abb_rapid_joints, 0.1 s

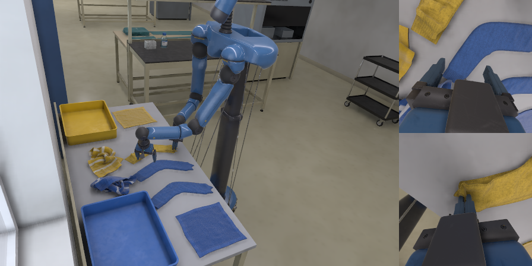R joints -48 -10 100 -4 -88 -21, 291 -6 836, 8 -2 -100, 93 -36 8, 5. L joints 0 22 74 12 -106 -119, 533 168 921, -17 -20 -96, -85 53 4, 94. Torso joints 796. Base. Camera 890 1556 2045, -38 -75 -54, -92 38 11
T_ROB_R: MoveAbsJ [-48.1,-10.3,100.1,-4.4,-87.7,-20.8], vmax, fine, tool0;
T_ROB_R: g_MoveTo 4.8;
T_ROB_L: MoveAbsJ [-0.4,22.2,74.1,12.1,-106.0,-119.0], vmax, fine, tool0;
T_ROB_L: g_MoveTo 93.6;
Set_torso [796.1];
Set_base [0.0,0.0,0.0];

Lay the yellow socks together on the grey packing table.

T_ROB_R: MoveAbsJ [-46.8,-9.9,100.1,-3.0,-88.7,-22.2], vmax, fine, tool0;
T_ROB_R: g_MoveTo 0.0;
T_ROB_L: MoveAbsJ [-0.4,22.3,74.0,12.1,-106.0,-119.0], vmax, fine, tool0;
Set_base [0.1,-0.1,0.0];
